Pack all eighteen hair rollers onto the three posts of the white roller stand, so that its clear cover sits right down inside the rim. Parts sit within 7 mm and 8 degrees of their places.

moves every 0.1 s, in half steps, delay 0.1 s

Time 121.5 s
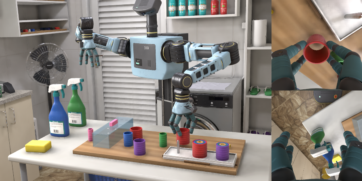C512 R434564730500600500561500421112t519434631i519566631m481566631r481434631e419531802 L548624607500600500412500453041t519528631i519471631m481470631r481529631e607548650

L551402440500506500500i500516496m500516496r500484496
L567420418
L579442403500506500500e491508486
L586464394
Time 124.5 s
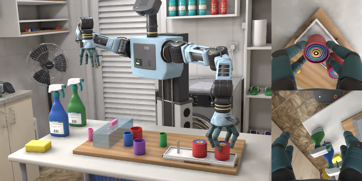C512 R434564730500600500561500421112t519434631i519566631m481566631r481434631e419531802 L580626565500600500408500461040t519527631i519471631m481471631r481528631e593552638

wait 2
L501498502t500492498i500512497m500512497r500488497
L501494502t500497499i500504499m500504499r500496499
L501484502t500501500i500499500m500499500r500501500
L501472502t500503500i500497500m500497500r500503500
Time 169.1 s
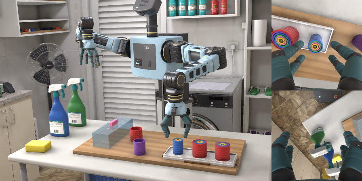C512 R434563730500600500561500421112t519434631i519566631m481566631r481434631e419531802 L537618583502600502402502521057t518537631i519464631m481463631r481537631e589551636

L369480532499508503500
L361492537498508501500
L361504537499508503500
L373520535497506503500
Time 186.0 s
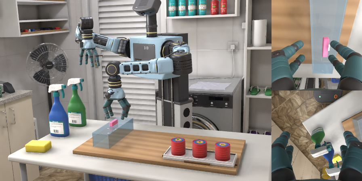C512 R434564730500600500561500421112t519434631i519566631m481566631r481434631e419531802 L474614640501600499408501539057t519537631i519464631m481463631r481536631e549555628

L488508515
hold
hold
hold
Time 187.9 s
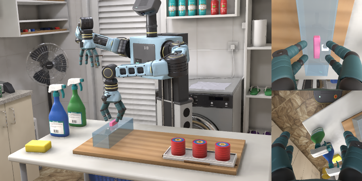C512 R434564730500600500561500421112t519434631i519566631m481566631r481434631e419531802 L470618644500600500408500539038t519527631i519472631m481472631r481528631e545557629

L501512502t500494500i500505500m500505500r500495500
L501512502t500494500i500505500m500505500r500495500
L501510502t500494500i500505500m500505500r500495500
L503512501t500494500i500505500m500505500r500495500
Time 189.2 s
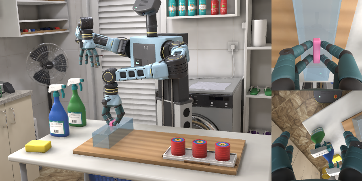C512 R434564730500600500561500421112t519434631i519566631m481566631r481434631e419531802 L470623644500600500408500539013t519514631i519485631m481485631r481514631e545558629

L503496501
L503482501t500479490
L504462501500498500500
L509432495500484500500t500480490
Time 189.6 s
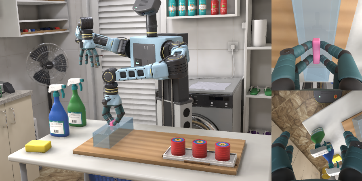C512 R434564730500600500561500421112t519434631i519566631m481566631r481434631e419531802 L470622644500600500408500539009t519512630i519486631m481486631r481512630e545558629

L519408487500470500500
L541394473501458502500
L567396454500452500500e568458494
L590414437500450500500
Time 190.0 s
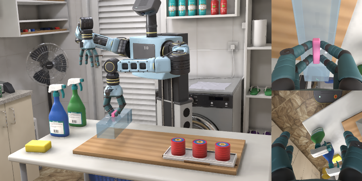C512 R434564730500600500561500421112t519434631i519566631m481566631r481434631e419531802 L473609641499600500403500525009t519512630i519486631m481486631r481512630e548554628

L606438426500448500500
L616462418502448499500
L621480414502448499500
L624490411501448497500
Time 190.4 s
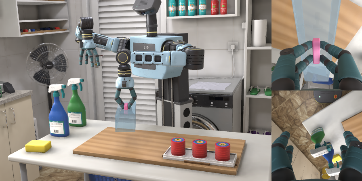C512 R434564730500600500561500421112t519434631i519566631m481566631r481434631e419530802 L488600629499600500400499499009t519512630i519486631m481486631r481512630e563550628

L624494411499448498500
L624496411499448498500
L624498413499448498500
L624498413499448498500
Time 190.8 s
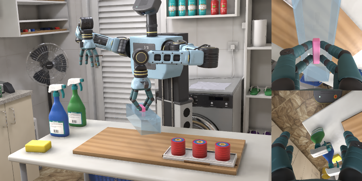C512 R434564730500600500561500421112t519434631i519566631m481566631r481434631e419530802 L506599615499600500404499472009t519512630i519486631m481486631r481512630e580549632

L624498411499448498500
L624498411499448498500
L624498411499448498500
L624498413499448498500
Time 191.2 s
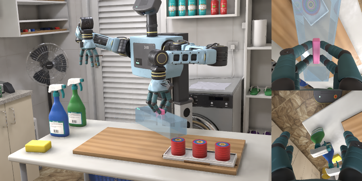C512 R434564730500600500561500421112t519434631i519566631m481566631r481434631e419530802 L525599601499600501415500447009t519512630i519486631m481486631r481512630e591549637

L624496413497450499500e532502521
L624498413497450499500e522504516
L621500414497450499500e513504508
L612504421499448498500e505502502
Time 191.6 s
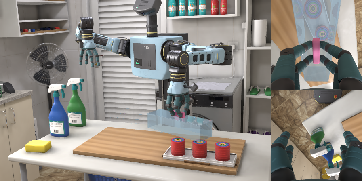C512 R434564730500600500561500421112t519434631i519566631m481566631r481434631e419531802 L543599586499600501432500426009t519512630i519486631m481486631r481512630e597549641

L599508430499448498500e497502499
L575514449497454499500
L552518465497462499500
L530526483496474499500
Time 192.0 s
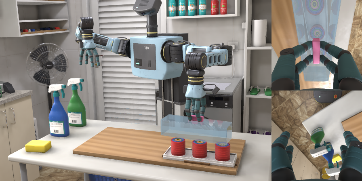C512 R434564730500600500561500421112t519434631i519566631m481566631r481434631e419531802 L557601575499600501454500411009t519512630i519486631m481486631r481512630e597549641

L515534495493486498500
L508544504489494499500
L503554509485498499500t500481491i500531482
L502554512484500501500
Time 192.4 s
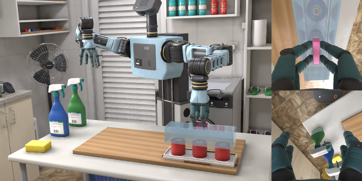C512 R434564730500600500561500421112t519434631i519566631m481566631r481434631e419531802 L560607574500600497461497408009t519512630i519486631m481486631r481512630e598549642

L503548514485500501500
L502530512490500501500
L501516508
hold
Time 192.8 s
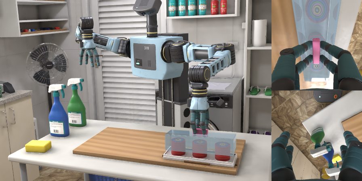C512 R434563730500600500561500421112t519434631i519566631m481566631r481434631e419531802 L561614575500600490462491408009t519512630i519486631m481486631r481512630e601549644

hold
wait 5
L499494504
hold
hold
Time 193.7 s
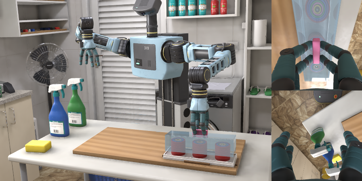C512 R434564730500600500561500421112t519434631i519566631m481566631r481434631e419531802 L560615575499599490462490408009t519512630i519486631m481486631r481512630e602549645

hold
hold
L501502502
L503508501501502497500
L503514501
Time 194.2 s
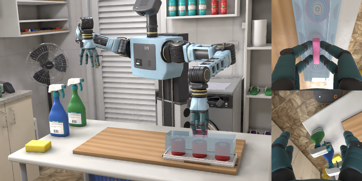C512 R434564730500600500561500421112t519434631i519566631m481566631r481434631e419531802 L560615575499599490462490408009t519512630i519486631m481486631r481512630e602549645

L501514504
L496510506
L492506509
L494504506501500502500
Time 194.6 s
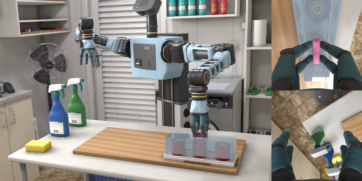C512 R434564730500600500561500421112t519434631i519566631m481566631r481434631e419531802 L560617575500600490461491408009t519512630i519486631m481486631r481512630e601549644

L500504506501500504500
L504504505502500506500
L508502506502500506500
L506502506504500505500
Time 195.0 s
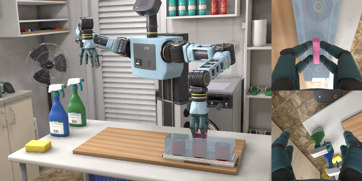C512 R434564730500600500561500421112t519434631i519566631m481566631r481434631e419531802 L560618576499600491461491408009t519512630i519486631m481486631r481512630e601549644

L506500506
L503502501508500497500
L501502496511500496500
L499506490514500493500t500482492i500531481m500530482
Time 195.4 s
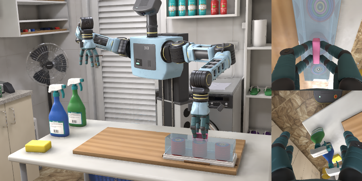C512 R434564730500600500561500421112t519434631i519566631m481566631r481434631e419531802 L561619576498600494461493408009t519512630i519486631m481486631r481512630e601549644

L498506488515500495500
L497506492
hold
hold
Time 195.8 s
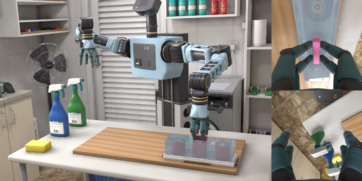C512 R434564730500600500561500421112t519434631i519566631m481566631r481434631e419531802 L560620574500600501461501408009t519512630i519486631m481487630r481512630e596550640

hold
L501500502
hold
hold
L501498502
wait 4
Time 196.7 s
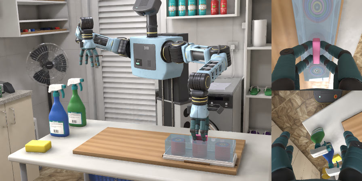C512 R434564730500600500561500421112t519434631i519566631m481566631r481434631e419531802 L560620574501600501461501408009t519512630i519486631m481486630r481512630e595551640

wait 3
Lt500483493i500530483m500529484r500472484
L501498502498500501500t500492497i500515493m500515494r500486494
Lt500501500i500499500m500499500r500501500
L501490504t500502500i500498500m500498500r500502500
L501476504498498501500t500504500i500496500m500496500r500504500
L501454504t500512500i500489500m500489500r500512500
L499428504t500525500i500476500m500476500r500524500
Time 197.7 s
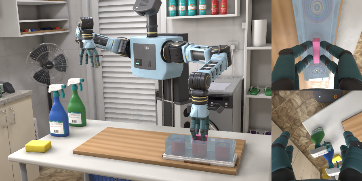C512 R434564730500600500561500421112t519434631i519566631m481566631r481434631e419531802 L560619574500600500461500408015t519515631i519483631m481483631r481515631e596550640

L499400511t500521500i500481500m500481500r500521500
L499380522t500513500r500514500
L499374545
L498380573
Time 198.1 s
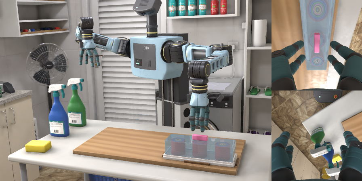C512 R434564730500600500561500421112t519434631i519566631m481566631r481434631e419531802 L560606575500600499462499408057t519537631i519464631m481464631r481536631e598549642

L497404602
L495428620e555496555
L495458614
L496478594
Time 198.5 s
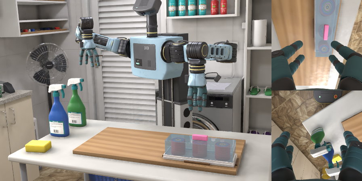C512 R434564730500600500561500421112t519434631i519566631m481566631r481434631e419531802 L560590587500600499462499408060t519538631i519462631m481462631r481538631e605547648

L498492562
hold
hold
hold
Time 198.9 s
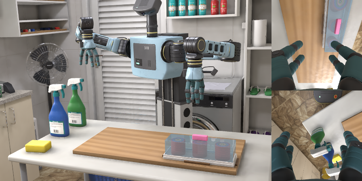C512 R434564730500600500561500421112t519434631i519566631m481566631r481434631e419531802 L560588598500600499462499408060t519538631i519462631m481462631r481538631e610547654

hold
hold
hold
hold
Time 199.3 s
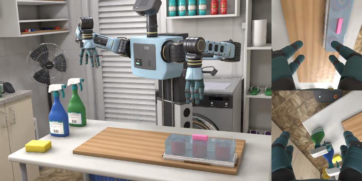C512 R434564730500600500561500421112t519434631i519566631m481566631r481434631e419531802 L559588599500600500462500408060t519538631i519462631m481462631r481538631e610547654

hold
hold
hold
hold
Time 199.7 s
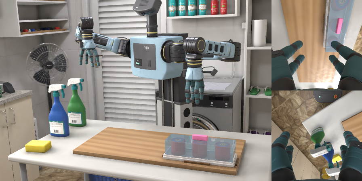C512 R434564730500600500561500421112t519434631i519566631m481566631r481434631e419531802 L559588599500600500462500408060t519538631i519462631m481462631r481538631e610547654

hold
hold
hold
hold
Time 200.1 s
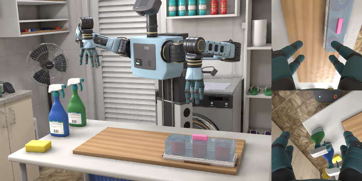C512 R434564730500600500561500421112t519434631i519566631m481566631r481434631e419531802 L559588599500600500462500408060t519538631i519462631m481462631r481538631e610547654

done
